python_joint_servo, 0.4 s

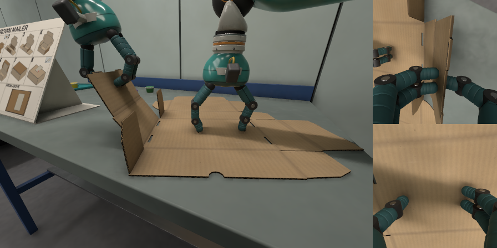R joints 100 41 -75 86 88 -86 -24, 523 -52 18, 1 1 -100, -2 100 1, 79, tips 0 -49 145, 12 47 146, -12 47 146. L joints 81 59 -41 97 93 -95 -34, 515 163 103, 1 -28 -96, -3 96 -28, 1, tips 0 15 130, 12 -3 131, -12 -3 132. Torso joints 436. Base. Head 4 22. Camera 195 6 151, 92 6 -38, 6 -100 0
right.servo_j([1.751, 0.711, -1.307, 1.505, 1.543, -1.496, -0.422])
right.gripper.move(0.079)
right.move_thumb(0.000, -0.049, 0.145)
right.move_index(0.012, 0.047, 0.146)
right.move_middle(-0.012, 0.047, 0.146)
left.servo_j([1.420, 1.030, -0.719, 1.701, 1.617, -1.662, -0.592])
left.gripper.move(0.001)
left.move_thumb(0.000, 0.015, 0.130)
left.move_index(0.012, -0.003, 0.131)
left.move_middle(-0.012, -0.003, 0.132)
torso.move(0.436)
base.move(0.000, 0.000, 0.000)
head.move(0.062, 0.387)

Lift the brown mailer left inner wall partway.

right.servo_j([1.738, 0.720, -1.308, 1.505, 1.546, -1.491, -0.434])
right.gripper.move(0.078)
right.move_thumb(0.000, -0.048, 0.146)
left.servo_j([1.316, 1.128, -0.625, 1.676, 1.738, -1.586, -0.723])
left.gripper.move(0.020)
left.move_thumb(0.000, 0.027, 0.129)
left.move_index(0.012, -0.016, 0.130)
left.move_middle(-0.012, -0.016, 0.130)
head.move(0.060, 0.384)
